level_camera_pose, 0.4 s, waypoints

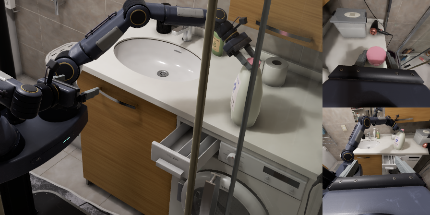R -203 802 1158, 44 32 84, 88 1 -47, 110. L 394 957 1568, 65 53 -55, -64 0 -77, 52. Camera 1219, 3 60 80, 100 -5 0
R449701540544532584588501453110 L599739642565553445436500423052

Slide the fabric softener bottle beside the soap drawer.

L588734647569553451443500418043
